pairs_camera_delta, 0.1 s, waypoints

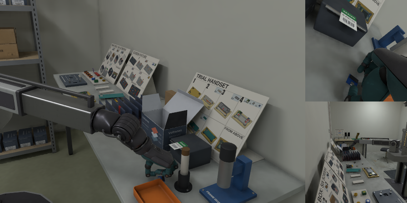R 29 260 841, 0 94 35, 100 -3 6, 15, tips 17 24 104, 17 71 105, 7 37 86, -9 31 78, -18 32 70. Base. Camera 1345, 2 -94 -35

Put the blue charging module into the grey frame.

position x=+1 y=+6 z=+2 grip=-1 index index_x=-1 index_y=+0 index_z=+0 middle middle_x=+0 middle_y=-1 middle_z=-1 ring ring_x=+0 ring_y=+0 ring_z=-1 little little_x=+0 little_y=+0 little_z=+1 | base forward=+0 left=+0 turn_left=+0.0
